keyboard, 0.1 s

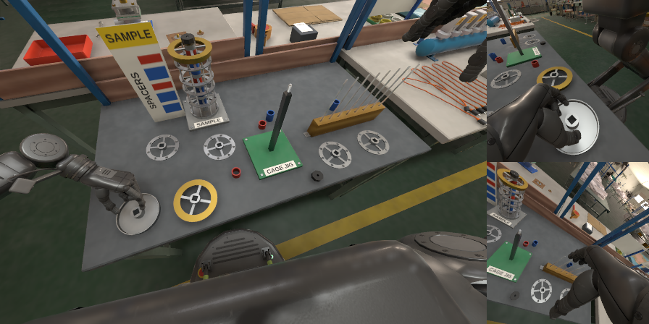R 311 128 279, 0 100 0, -19 0 98, 96, tips 15 -12 123, 21 106 124, 4 106 125, -13 107 122, -28 104 102. L -323 485 118, 9 87 -49, -98 0 -19, 36, tips 15 -12 124, 16 -82 125, 6 -44 74, -10 -40 66, -22 -39 60. Base. Head -11 53. Camera 540, 2 87 50, 100 -2 0

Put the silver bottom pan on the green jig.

L> d1 f2 x1 thumb 0 -2 0 index 0 2 0
